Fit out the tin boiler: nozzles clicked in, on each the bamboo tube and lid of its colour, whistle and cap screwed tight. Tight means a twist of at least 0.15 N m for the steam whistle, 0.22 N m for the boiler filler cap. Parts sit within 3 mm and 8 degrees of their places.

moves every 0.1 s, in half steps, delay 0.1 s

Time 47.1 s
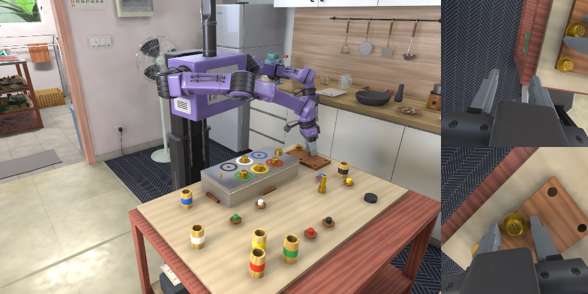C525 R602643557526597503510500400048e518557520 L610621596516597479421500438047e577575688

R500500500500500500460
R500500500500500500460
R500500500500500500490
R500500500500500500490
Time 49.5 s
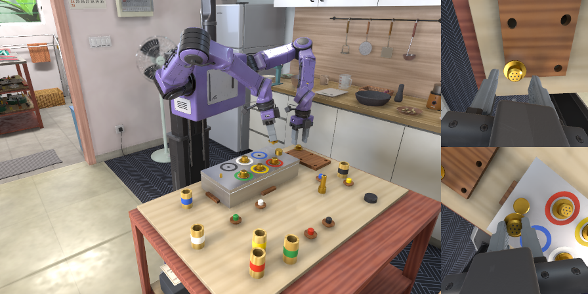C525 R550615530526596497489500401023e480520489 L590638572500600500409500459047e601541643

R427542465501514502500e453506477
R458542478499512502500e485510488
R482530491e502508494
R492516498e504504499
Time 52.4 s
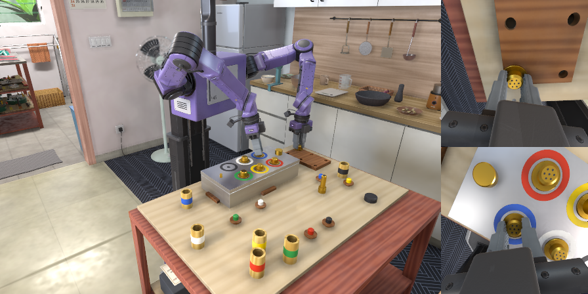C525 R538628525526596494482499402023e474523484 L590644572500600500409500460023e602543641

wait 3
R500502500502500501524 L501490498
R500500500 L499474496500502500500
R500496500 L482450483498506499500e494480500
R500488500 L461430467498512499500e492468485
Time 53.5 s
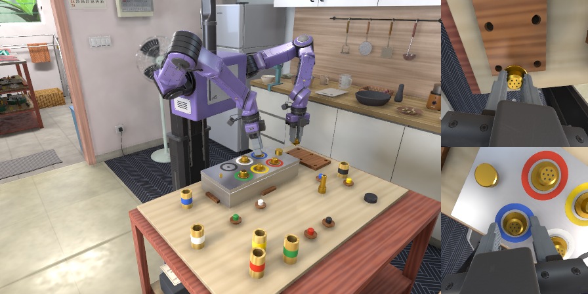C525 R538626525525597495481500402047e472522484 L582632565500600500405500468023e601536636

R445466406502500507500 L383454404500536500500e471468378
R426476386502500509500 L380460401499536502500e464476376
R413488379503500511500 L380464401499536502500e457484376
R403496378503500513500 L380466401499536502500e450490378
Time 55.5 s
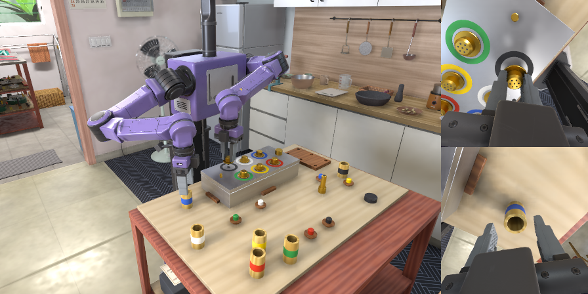C525 R470632464501600500483501401058e395589501 L506623500501600501414500551023e555547565

hold
hold
R500518500 L501508502
R500534500 L503518503
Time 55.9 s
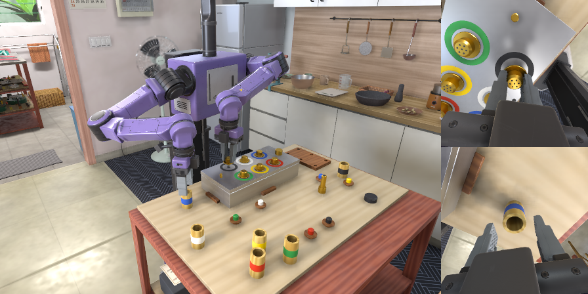C525 R470632464500600500483500402058e395588501 L506623500501600501414500551023e555547565

R500544500 L503530503
R500542500 L501538502499502502500
R500532500 L499544502
R500520500 L499550502
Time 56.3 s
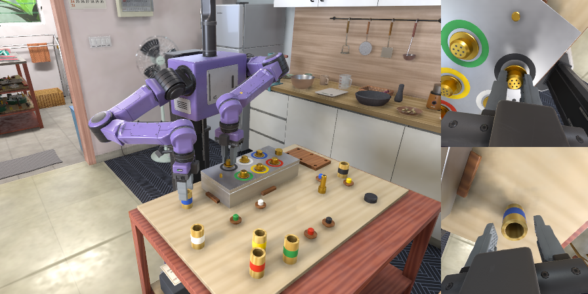C525 R470637464500600500483500402058e395590502 L507626500500600501414500551023e555549564

L502546501500500500500
hold
hold
R501504496500500500460
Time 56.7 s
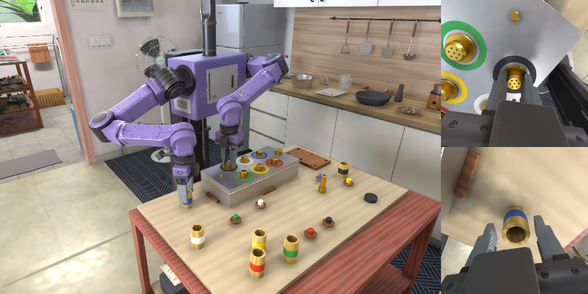C525 R469640465500600500483500402058e395591503 L507629501500600499414500552023e555550564

R501502496500500500460
R501502496502500501463
hold
L502534501
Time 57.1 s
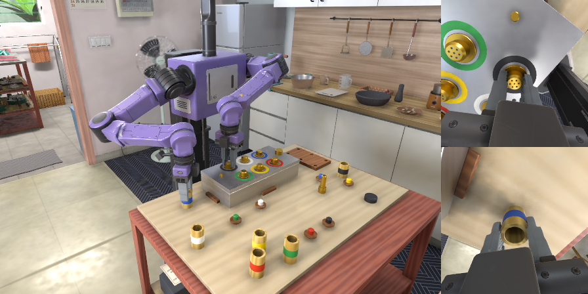C525 R469640465500600499483500402037e395591503 L507629501500600499414500552023e556550564

L502522501
R502502494500500500500 L502508501e501508498
L502506501
hold
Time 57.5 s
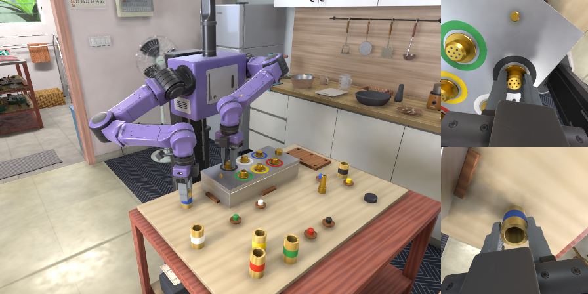C525 R469640465500600500483500402037e395591503 L507629501500600499414500552023e556549564

hold
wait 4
R502504499
hold
hold
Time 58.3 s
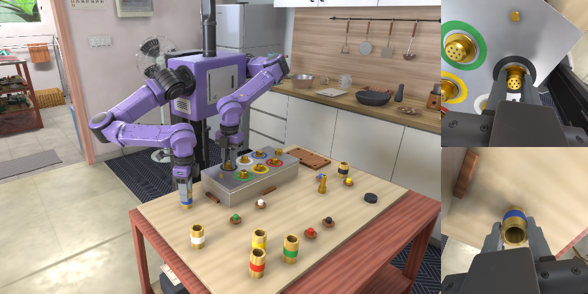C525 R469640464500600500483500402037e395591503 L507629501500600499414500552023e556550565

hold
R502492499 L500504500502500499524
R504478499e499496498 L500500500
R509452505500498500500e499482487 L500494500
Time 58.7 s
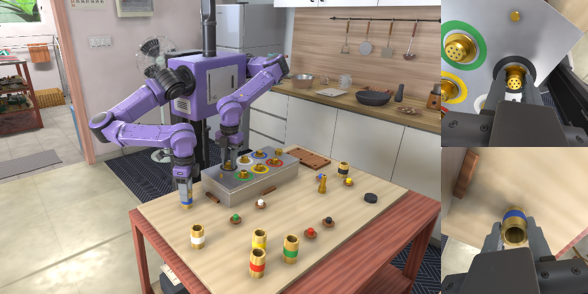C525 R470640464500600500483500402037e395591502 L507629501500600499414500552042e556550564

R518426517500496500500e503466474 L499486502
R538408535500492500500 L501478502
R560400554500490500500 L508470502
R582406572500486500500 L539458502500498500500
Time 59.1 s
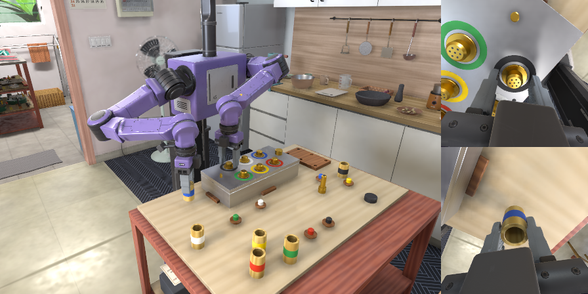C525 R472630466500600500484500401037e396586499 L506627501500600500414500552047e556549564

R595418584502486501500 L574448504500494500492
R604434595502486501500 L610454506500490500500e572474539
R610448599502486501500 L635468508500486500500e583484546
R611460601502486501500 L649486510500482500500e584496548
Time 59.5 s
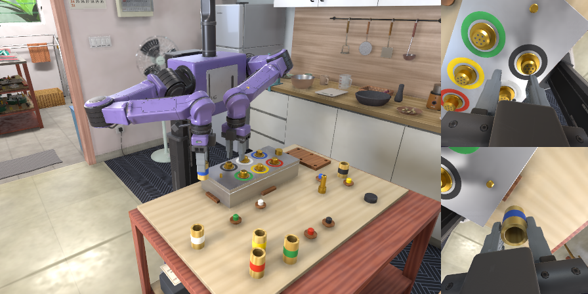C525 R485617477500600500491500400037e402568486 L515621501501600500413500550039e562545568

R613468604502486499500 L655498509500482500500
R616474605501486498500 L657506510500482500500
R618478607501486496500 L657510510500482500500
R620482608503486497500e668400501 L657516510500480500500e558516547
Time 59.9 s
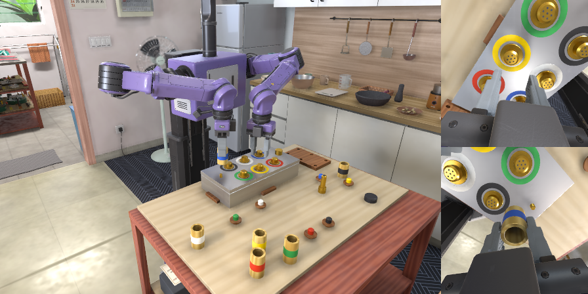C525 R502611493499600499499499400037e422538478 L538619502500600500409500542039e574544575

R621488610502486499500e667426511 L656520508500480500500e555524542
R622492608502486499500e666446521 L656526508500480500500e548530538
R618500607502486499500e662462530 L656530508500482500500e540532534
R608510598503486497500e646480534 L653536509501482498500e534536528
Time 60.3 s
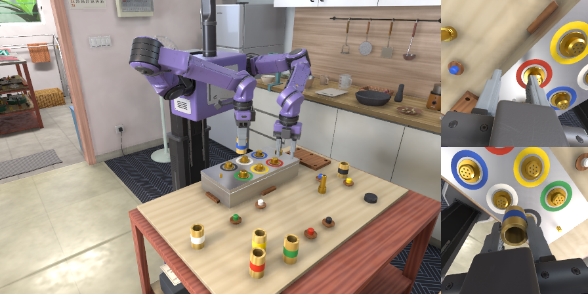C525 R520608509499600499506499400037e449524479 L562622503500600500405500532039e583547582

R591522585503486497500e624496530 L649544510501482498500
R564528561501488496500e592508521 L636560510501482498500
R540530536501490498500e559512512 L618574508500482500500
R520522518 L586574505500484500500
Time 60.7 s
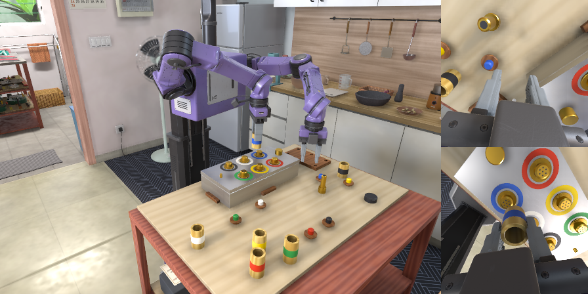C525 R535611522499600500513500401037e469521484 L586628505500600500403500522039e588553586

R509514505501496498500 L551564502500488500500
L523540500499492498500
hold
L502508501
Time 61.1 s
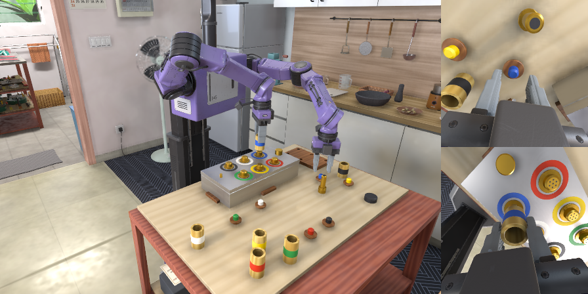C525 R538614524500600500516500401037e473523484 L597638505499600500401499515039e588560585

hold
L500502500
hold
hold
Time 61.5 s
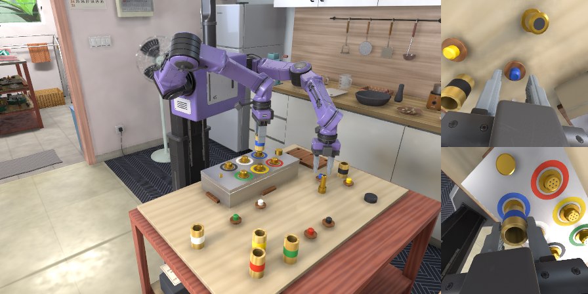C525 R538614524500600500516500401037e473523484 L597639505500600500401500514039e588561585

hold
R499498502
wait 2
R499508502 L500512500
R498516501 L499524502
R498528501502500501500 L499532502
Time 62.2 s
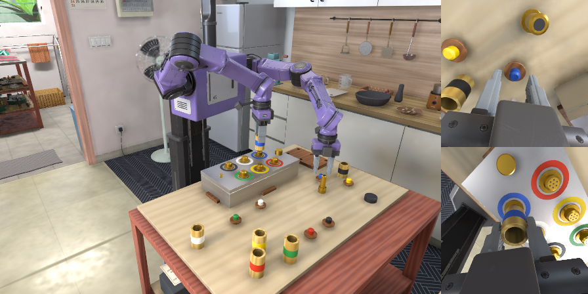C525 R537614525500600500516500401037e473523484 L597640505500600500401500514039e588561585

R499532502 L498530499
R499532502 L498522499
R499526502
hold
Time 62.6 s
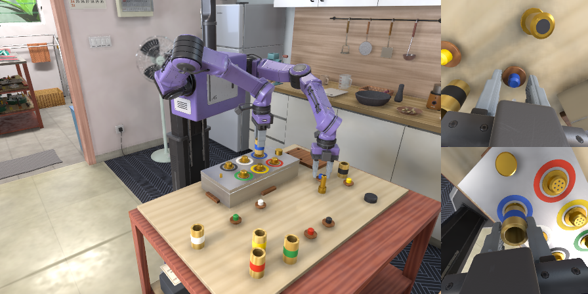C525 R537619525500600501516501401037e475525484 L597645505500600500401500514039e587563585

R500508500
L500502500
L500502500500500500461
hold
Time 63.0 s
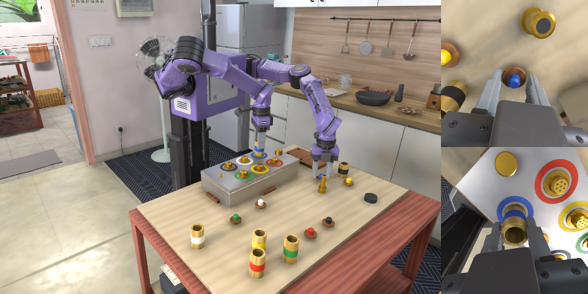C525 R537620525500600501516501401037e476525484 L596645505500600500401500514039e587563585

hold
hold
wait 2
R500500500500500500522
R500498500 L500498500
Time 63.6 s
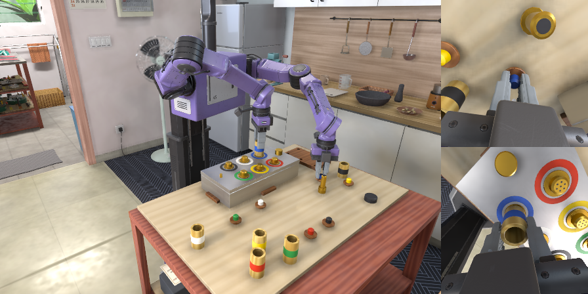C525 R537620525500600501516501401037e476525484 L596645505500600500401500514016e587563584

R500488500 L500484500
R501474498 L496464501
R498450491498504499500e475482499 L479432507
R496430478498510499500 L459406514500502500500e518440524
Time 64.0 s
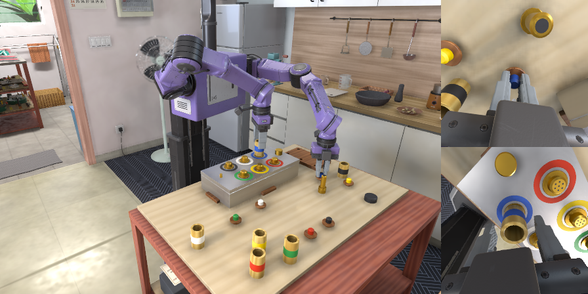C525 R537618525500600501516501401059e475525484 L596642505500600500401501514016e587562585

R492422446500516500500 L429394524502506501500e520428534
R490426410500522500500 L409394531501508502500
R486446378500526500500 L388404538502510501500
R485470359500528500500 L377414541502510501500e503426528
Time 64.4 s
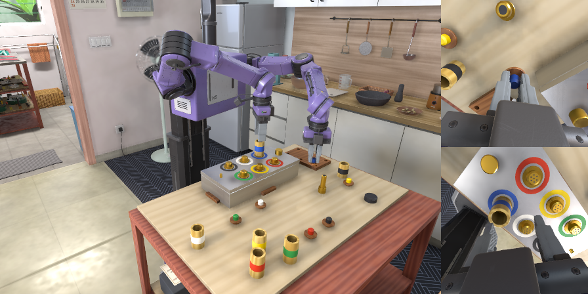C525 R536607516500600501508501400059e467522483 L586627509500600499401501517016e590552589

R483492350500528500500 L369424545502510501500e496432522
R482506348499530502500 L365432546502510501500e490440514
R482518348498530501500 L361438547501510502500
R482526348498530501500e465538478 L360444549502510501500
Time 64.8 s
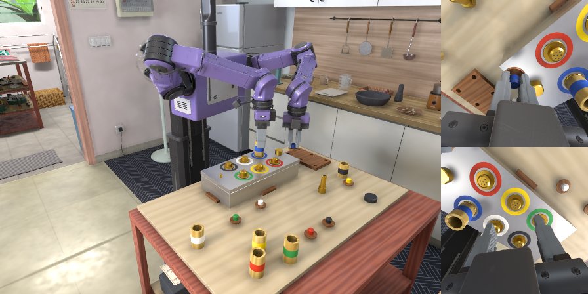C525 R534605493500600501492501400059e456524479 L566615515501600499402501522016e590541593

R482532348498528499500e475540479 L360450549502510501500
R482536348498528499500e483542479 L367460546502508501500
R482538348498528499500e493540481 L390480536502508501500
R482542348498530501500e503542482 L422498526
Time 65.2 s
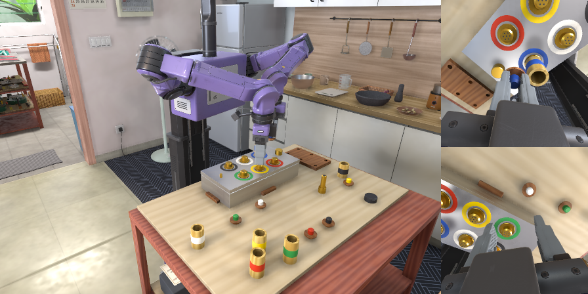C525 R532609470500600501477501403059e451530476 L545607522501600500404501527016e586532593

R484542348498530501500 L454506516
R486544349498530501500 L479506507499502502500
R485544351498530499500
R483546352498528499500
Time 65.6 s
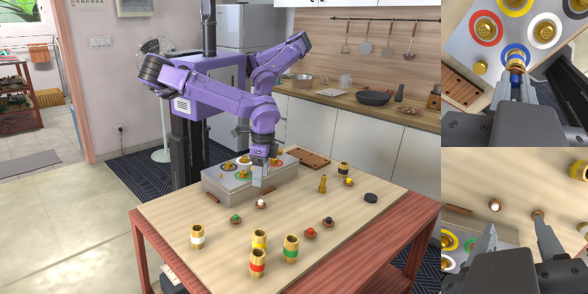C525 R529616447500600501462501408059e452536473 L538608525501600500404501529016e583530591

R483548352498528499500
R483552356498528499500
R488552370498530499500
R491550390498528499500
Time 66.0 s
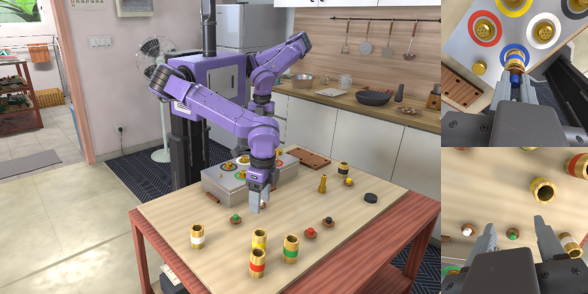C525 R526623424500600501448501415059e460544472 L538608525500600500404500529016e584530591

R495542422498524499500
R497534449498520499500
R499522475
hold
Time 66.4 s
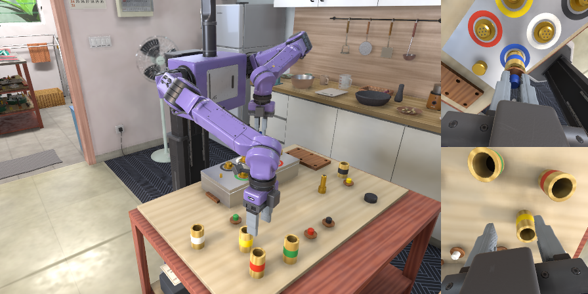C525 R525629412500600501437501422059e470554472 L538608524500600500404500529016e584530591

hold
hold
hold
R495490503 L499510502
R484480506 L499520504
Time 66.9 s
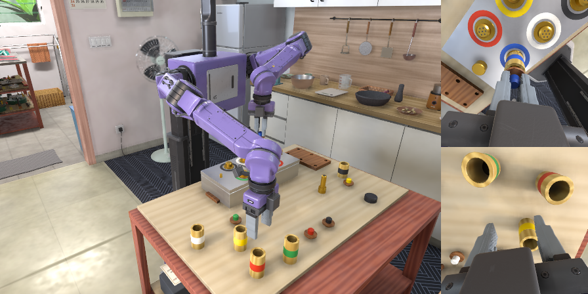C525 R525630411500600501436501423059e472556473 L538608525500600500404500529016e584530591

R455478513498504499500e430462485 L499526504
R430486522498508499500e399458483 L499526504
R427504524498510499500 L499520502
R445518520500510500500 L498516501
